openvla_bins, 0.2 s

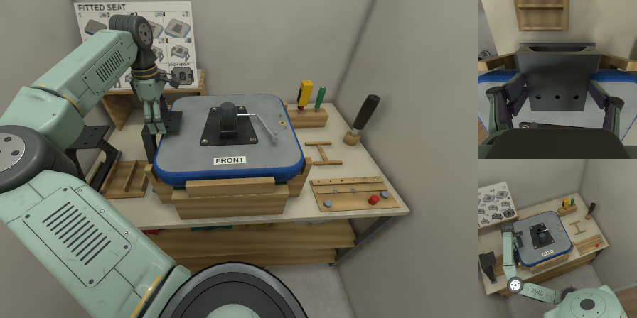R -248 -126 631, 0 68 73, -6 -73 68, 104. Base. Head -4 47. Camera 1328, 0 -68 -73

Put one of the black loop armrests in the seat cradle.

131 133 133 128 128 128 200 128 128 128 128 128
